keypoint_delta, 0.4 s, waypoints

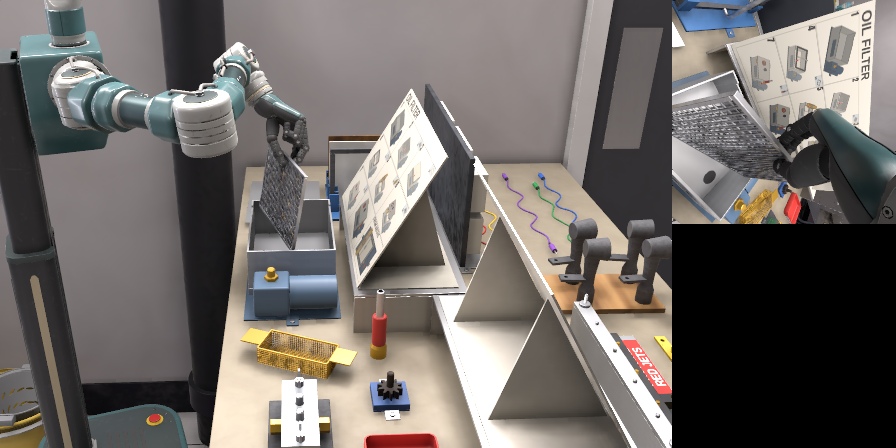R -96 575 1454, 4 83 -55, 96 12 26, 1, tips 14 39 124, 25 53 124, 8 56 125, -10 43 56, -22 42 51. Base. Camera 810, 0 44 90, 100 -1 0

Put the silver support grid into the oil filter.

R486549491471500507464499497t506529487i496486494m497486493r500499500l501500500 B500500500
